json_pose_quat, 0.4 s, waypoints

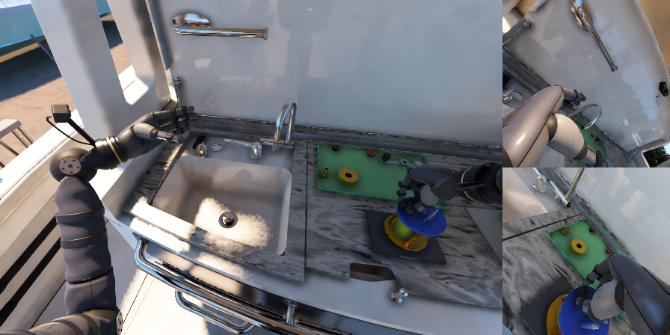R 470 -305 118, 0 0 -100, 97 25 0, 7, tips 14 32 124, 15 63 126, 7 45 64, -10 41 58, -22 41 52. L 519 204 256, 14 -99 7, -99 -13 7, 96, tips 15 12 123, 21 -106 124, 4 -106 125, -13 -107 122, -28 -104 102. Base. Camera 130 10 542, 69 9 -72, 12 -99 0
{"right": {"position": [0.470, -0.305, 0.118], "rotation": [0.002, -0.613, -0.790, 0.001], "gripper": 0.007, "thumb": [0.014, 0.032, 0.124], "index": [0.015, 0.063, 0.126], "middle": [0.007, 0.045, 0.064], "ring": [-0.010, 0.041, 0.058], "little": [-0.022, 0.041, 0.052]}, "left": {"position": [0.519, 0.204, 0.256], "rotation": [0.500, 0.531, -0.428, 0.534], "gripper": 0.096, "thumb": [0.015, 0.012, 0.123], "index": [0.021, -0.106, 0.124], "middle": [0.004, -0.106, 0.125], "ring": [-0.013, -0.107, 0.122], "little": [-0.028, -0.104, 0.102]}, "base": [0.000, 0.000, 0.000]}

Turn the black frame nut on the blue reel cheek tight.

{"right": {"position": [0.470, -0.306, 0.118], "rotation": [0.001, -0.859, -0.511, 0.002], "gripper": 0.000, "thumb": [0.017, 0.046, 0.120], "index": [0.017, 0.047, 0.121], "middle": [0.007, 0.045, 0.062], "ring": [-0.010, 0.042, 0.057], "little": [-0.022, 0.042, 0.051]}, "left": {"rotation": [0.498, 0.532, -0.425, 0.536]}}
